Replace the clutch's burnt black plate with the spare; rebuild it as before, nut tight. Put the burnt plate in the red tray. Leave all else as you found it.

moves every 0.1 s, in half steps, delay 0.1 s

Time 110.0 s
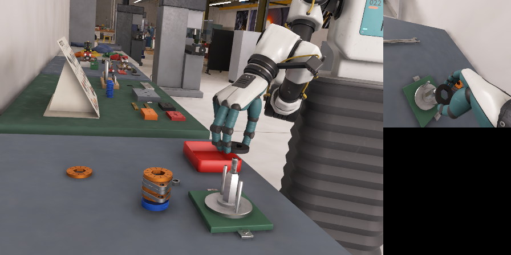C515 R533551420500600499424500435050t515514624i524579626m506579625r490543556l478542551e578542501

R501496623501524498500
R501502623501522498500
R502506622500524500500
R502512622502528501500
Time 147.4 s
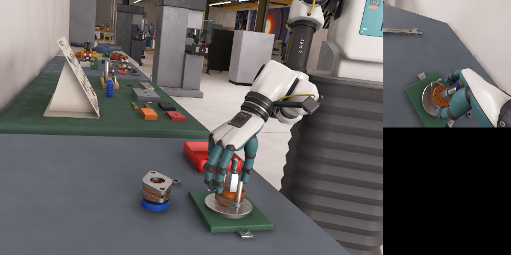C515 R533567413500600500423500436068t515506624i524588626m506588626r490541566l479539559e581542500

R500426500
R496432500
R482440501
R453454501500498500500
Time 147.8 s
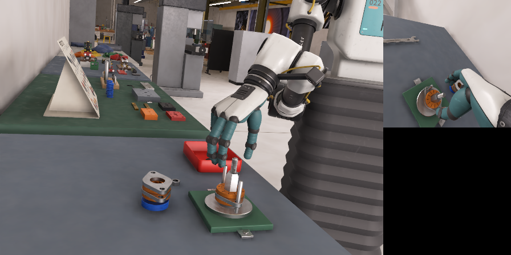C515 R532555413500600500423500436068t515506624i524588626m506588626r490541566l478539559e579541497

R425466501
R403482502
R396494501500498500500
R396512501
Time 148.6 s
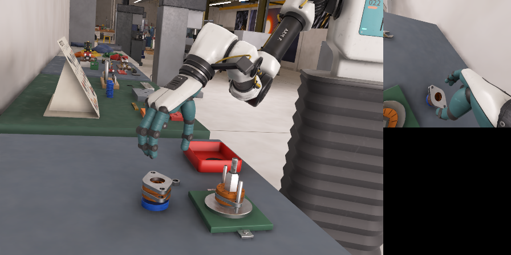C515 R499559413500600500425501434068t515506624i524588626m506588626r490541566l478539559e552531498

R492546503499498502500
R501526503
R504510502
hold
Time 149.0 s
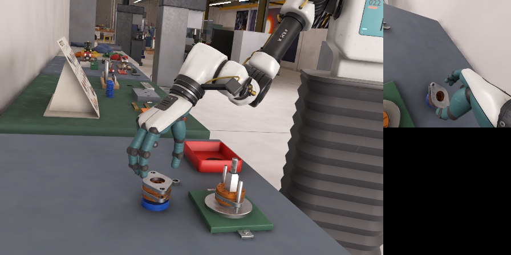C515 R497566413500600500426500433068t515506624i524588626m506588626r490541566l478539559e553532499

hold
hold
R502510501
R502524501
R504536502
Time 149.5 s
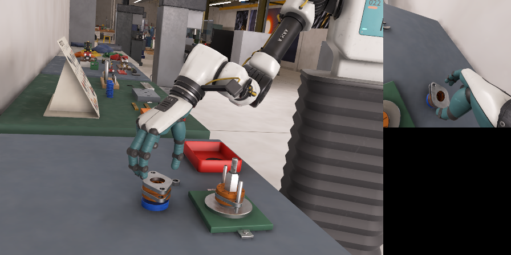C515 R497567413500600500426500433068t515506624i524588626m506588626r490541566l478539559e554533499

R504536502
R502532501
R502526501
R502516501
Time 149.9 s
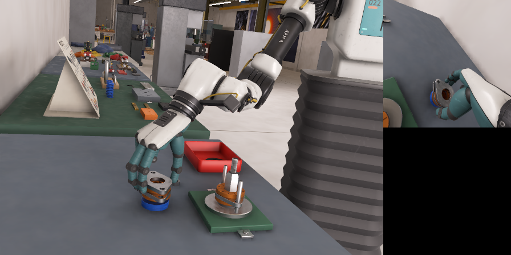C515 R497574413500600500426500433068t515506624i524588626m506588626r490541566l478539559e555533500

hold
hold
hold
Rt500505500i500496500m500495500
hold
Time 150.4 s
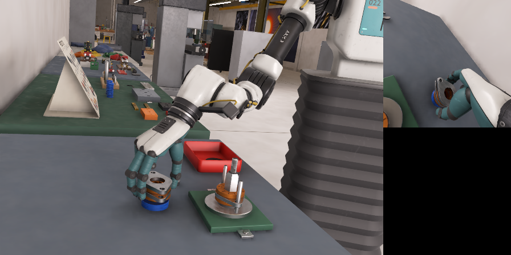C515 R497577413500600500426500433068t515506624i524588626m506588626r490541566l478539559e555534499

Ri500496500m500495500
Rt500504500i500496500m500495500
Rt500504500i500496500m500495500
Rt500504500i500495500m500495500
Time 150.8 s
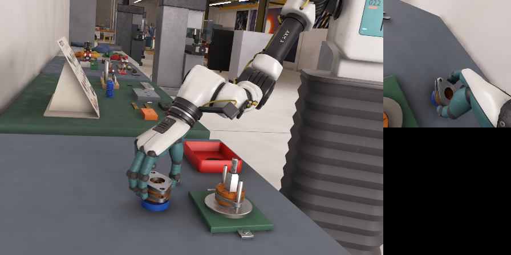C515 R497577413500600500426500433055t515512624i524582626m506582626r490541566l478539559e555534499

Rt500499500i500500499m500499500
Rt501510499i499496499m500495498r500500499l501500499
Rt501522497i499491499m500490497r500500497l501500497
Rt502529494i499486499m500486496
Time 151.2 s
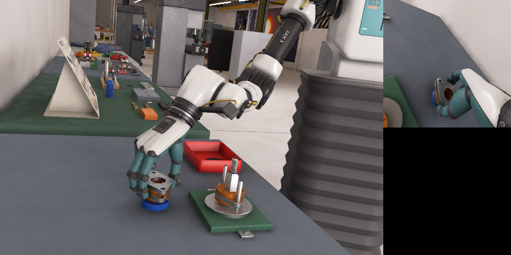C515 R497577413500600500426500433053t515513624i523581625m506580625r490541565l479539559e555534499

Rr500500497
Rt502529494i499485498m499484496r500500497l500500498
Rl501500498
Rr500500497l501501498
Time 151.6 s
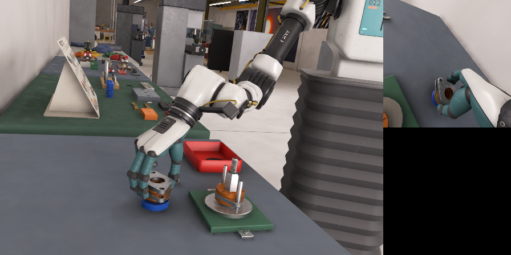C515 R497577413500600500426500433051t515514624i524580625m506580625r490540561l479539556e555534499

Rr500500497l500501498
hold
Rr500501497l500500498
hold
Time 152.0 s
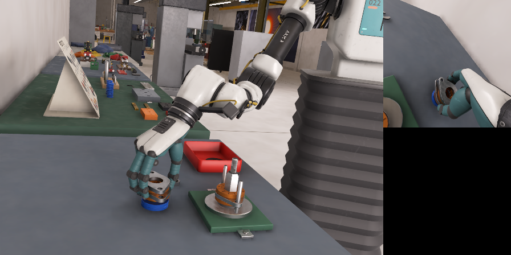C515 R497577413500600500426500433051t515514624i524580625m506580625r490541558l479540553e555534499

R504488502l500501498
R504476502
R504454502r499501499
R504434500
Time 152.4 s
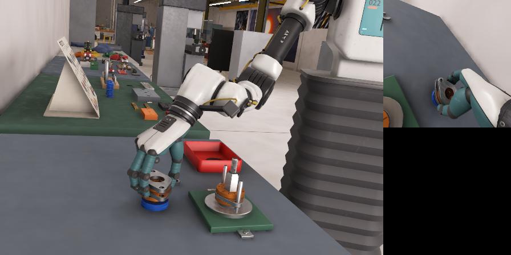C515 R498575413500600500426500433051t515514625i524580625m506580625r490541557l478541551e555534500

R513412501500502500500
R526402501
R544404500500502500500
R562420500
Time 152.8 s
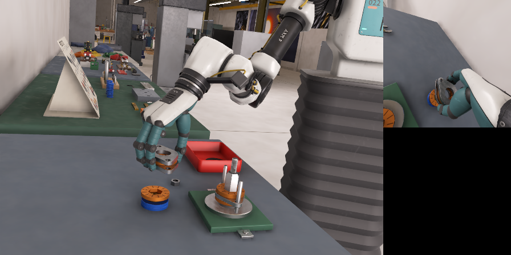C515 R500560413500600500425500434051t515514625i524580625m506580625r490542556l478541551e553532499

R580440499501502498500
R597458500
R606478500
R606494500
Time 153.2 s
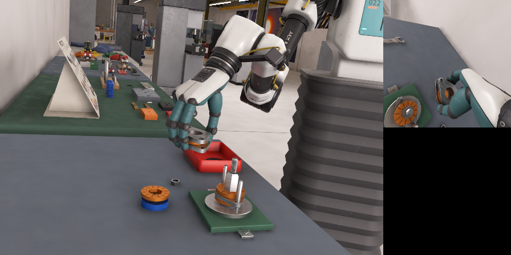C515 R516550413501600500424501435051t515514625i524580625m506580625r490542556l478541551e561535496

R590506501500502500500
R567514502t501529493r500501500
R541524501
R524530500
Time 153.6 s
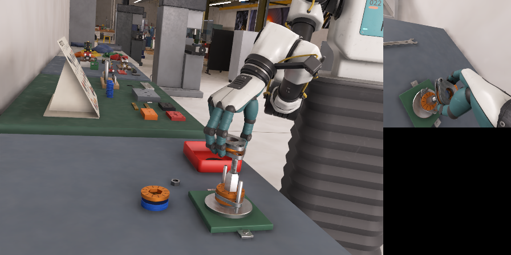C515 R532552413501600500424501435051t515514624i524580625m506580625r490542556l478541551e576539495

R513536501503500499500
R505530502
R502518501500500500500
hold
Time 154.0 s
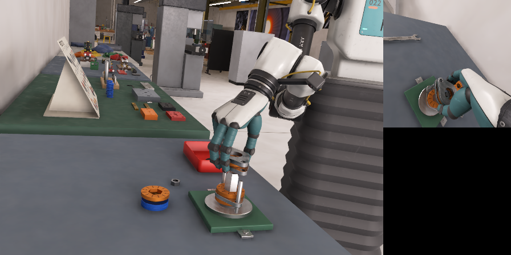C515 R533560413501600501424502435051t515514624i524580625m506580625r490543556l478541551e580541497

R502496501
hold
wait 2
R504496502500502500500
R504498502
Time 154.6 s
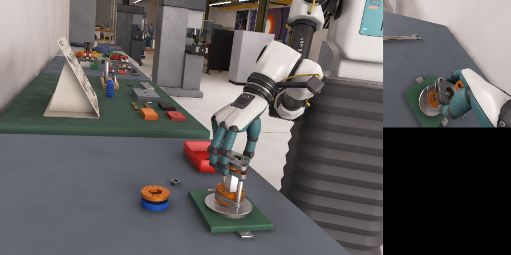C515 R533561413501600501424501435051t515514624i524580625m506580625r490543556l478541551e580541497

R504502500500502500500
R504504502
R504506502
R503506503
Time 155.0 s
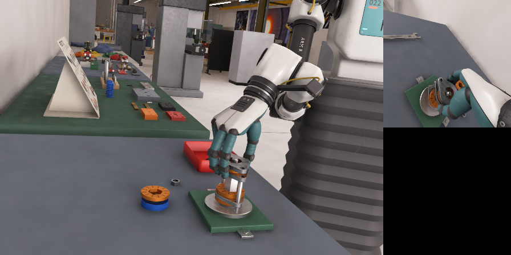C515 R534562413501600501423502436051t515514624i524580625m506580625r490543556l478541551e581541497

R504506502
R502506501
R502506501
R502506501
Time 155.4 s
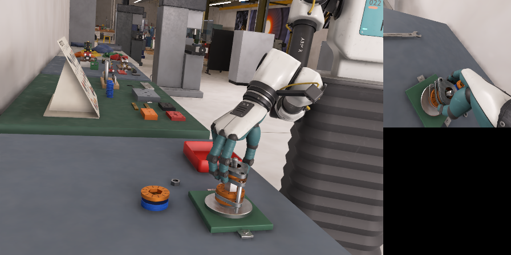C515 R534565413501600501423502436051t514514624i524580625m506580625r490543556l478541551e581542498

R504506502
R504506502
R502508501
R502506501
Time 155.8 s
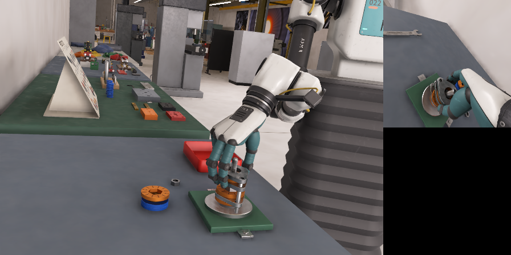C515 R534567413501600501423502436051t514514624i524580625m506580625r490543556l478541551e581542499

R502506501
R502506501
R502508501
R504506502
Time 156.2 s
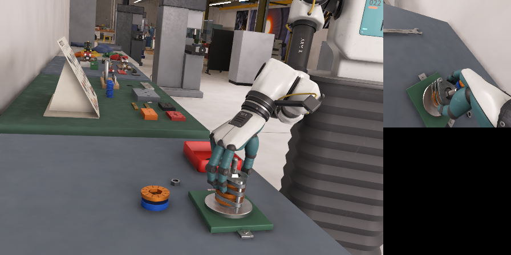C515 R534570413501600501423502436051t514514624i524580625m506580625r490543556l478541551e581542499

R504506502m501485497
hold
hold
Rt502528494m499486497
R502500501t501514499i499493500m500493499
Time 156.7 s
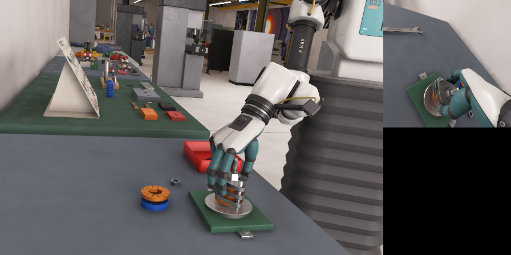C515 R534571413501600501423501436051t514514624i524580625m507580625r490543556l478541551e582542500

Rt500499500i500501500m499500500
Rt500498500i500502500m500502500
Rt500496500i500505500m500505500
Rt500491500i500509500m500509500r500499502l500499501
Rt501492500i500507500m500507500r500497503l500499503
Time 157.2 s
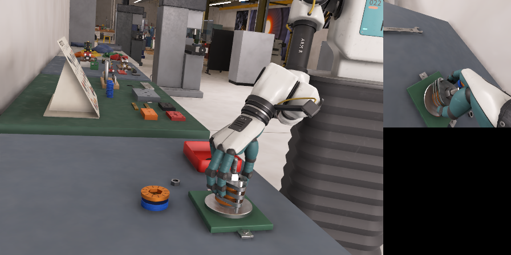C515 R534572413501600501423501436059t514510624i524583625m507583625r490543556l478541551e582542500

Rt501496500i500503500m500503500r500498506l501497504
Rt501501500r500499504l501499506
R502484501i500499500r500500503
R502466501r500500502l500500502
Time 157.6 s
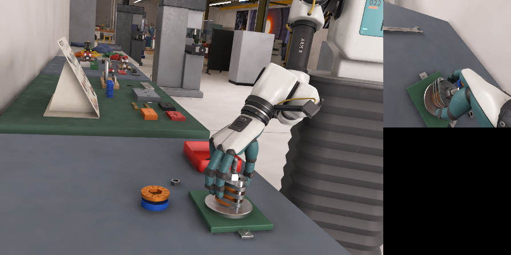C515 R534571413501600501423502436068t515505624i524588625m507588626r490540562l479539557e582542500

R502444501r500500502l500500502
R502430501r500500502
R499426502r500500502
R496426500r500500502
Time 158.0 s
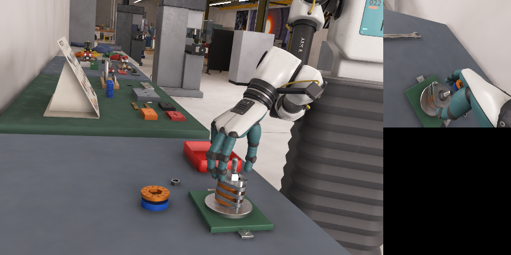C515 R533560413501600501423501436068t515506625i524588625m507588626r490540564l478539559e580541497

R473438501
R442450502499498502500
R409470502
R389486502
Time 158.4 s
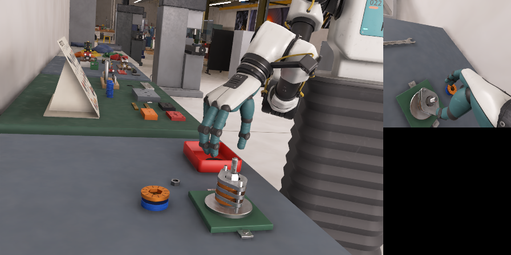C515 R524551413500600501424501436068t515506625i524588625m507588626r490540566l478539559e569538495

R386510503500498500500
R393532504499496502500
R415558503
R439582503497496501500
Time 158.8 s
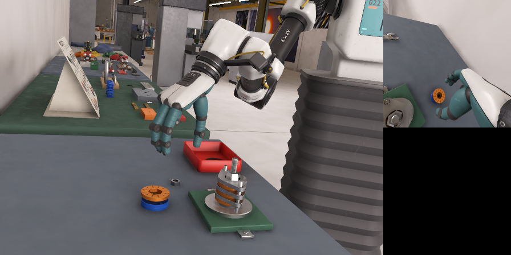C515 R504555413500600501425501434068t515506625i524588625m507588626r490540566l478539559e556533497

R464588501
R485576504
R499548502
R504522502
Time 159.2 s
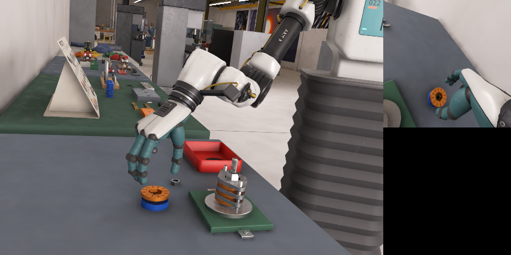C515 R497571413501600500425501433068t515506625i524588625m507588626r490540566l478539559e554533500

hold
hold
hold
R502510501500502500500
R500524500500504500500
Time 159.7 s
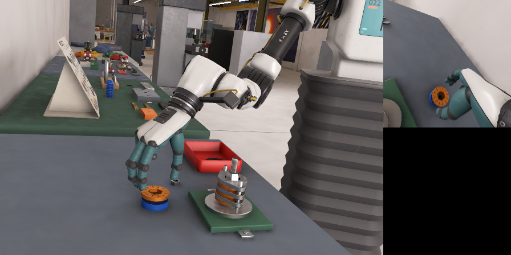C515 R497572413500600500425500433068t515506625i524588625m507588626r490540566l478539559e554533500

R500530500
R502524501
R504514502
R504508502
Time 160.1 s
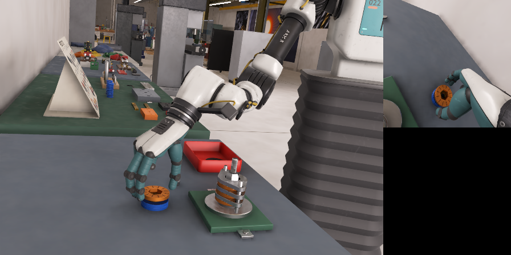C515 R497578413501600500424500435068t515506625i524588625m507588626r490540566l478539559e556534499

hold
hold
hold
Rt500504500i500495500m500495500
hold
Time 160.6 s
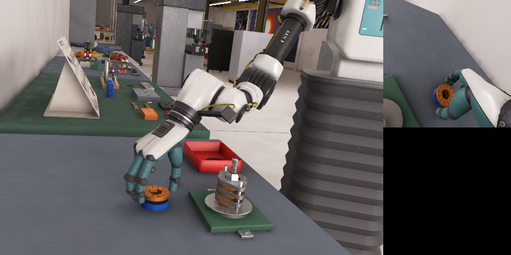C515 R497579413500600500424500435068t515506625i524588625m507588626r490540566l478539559e556534499

Rt500504500i500495500m500495500
Rt500504500i500495500m500495500
Rt500504500i500495500m500495500
Rt500504500i500495500m500495500
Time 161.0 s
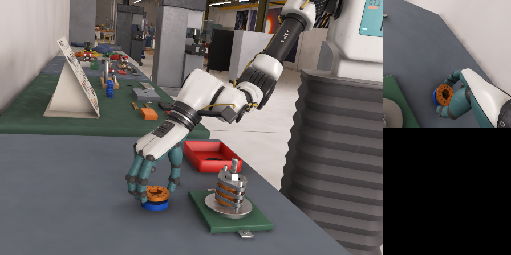C515 R497579413500600500424500435054t515511625i524580625m507581626r490540566l478539559e556534499

Rt500504500i500495500m500494500
Rt500501500i500499500m500499500
Rt500506500i499498500m500498499r500500499
Rt500512499i499496500m500496499r500500497l501500497
Rt501514498i499495499m500495498
Rt501514498i500493499m500493498r500500497
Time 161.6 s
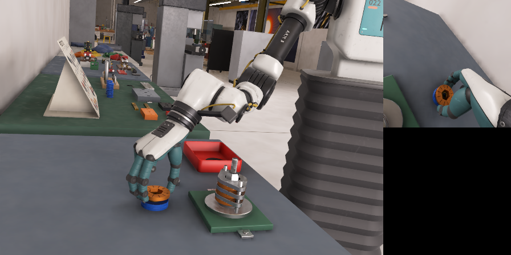C515 R497579413500600500424500435051t515513625i524578626m507579626r490540564l479539558e556534499

Rm499492498r500500497l501501498
Rl501501498
Ri499493499r500500497l500501498
R502492501
R502476501r500501497l500500498
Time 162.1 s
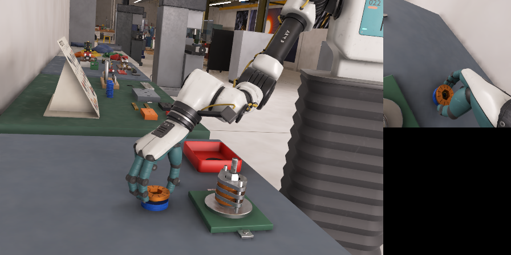C515 R497579413500600500424500435050t515513624i524578625m506578625r490540560l479540554e556534499

R504456502499502502500
R508426501r500501498l500501498
R517406501500504500500
R530394501500504500500
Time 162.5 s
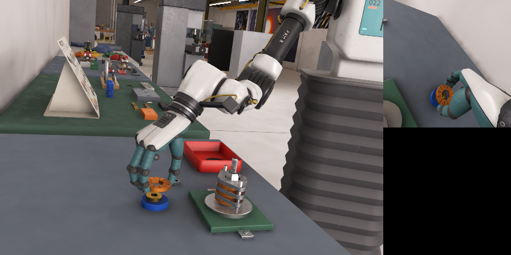C515 R498570413500600500424500436050t515513624i524578625m506578625r490541557l479541552e554533499

R550398501500506500500t500513499r499501499l500501499
R574420501
R593440498500504500500
R606466500503504499500m501493499r500502499
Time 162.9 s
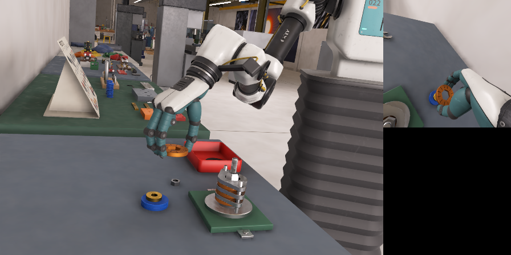C515 R508553413500600499422499438050t515513624i524578625m506578625r490542556l478542551e560534497

R610484500503504499500
R601504500501504498500
R586516500500504500500
R556528502
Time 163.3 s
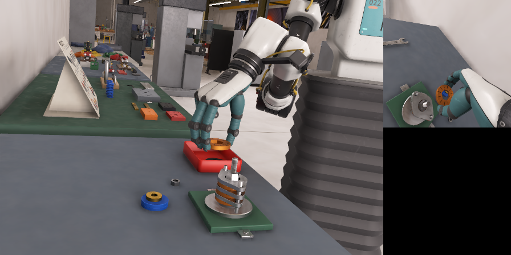C515 R526551413500600500420500440050t515513624i524578625m507578626r490543556l478542551e573538494

R534536502500502500500
R514538502
R506534501
R502520501
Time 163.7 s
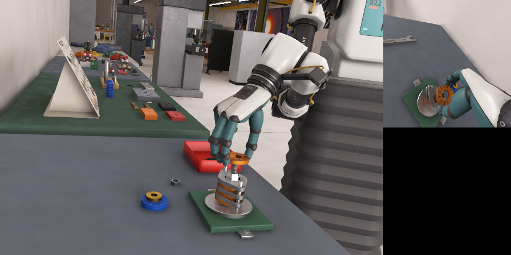C515 R534558413500600500419500441050t515513624i524578625m507578626r490543556l478542551e582541496

hold
hold
hold
R502496501
R503498499
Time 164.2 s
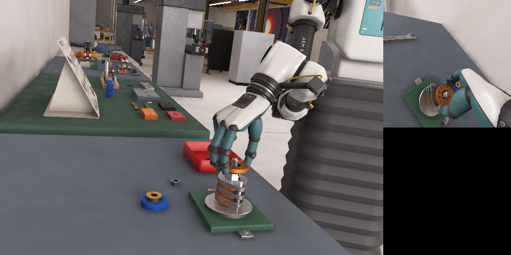C515 R533561413500600500419500441050t515513624i524578625m507578626r490543556l478542551e582541496

R503502499500502500500
R504504502
R504508502
R504510502
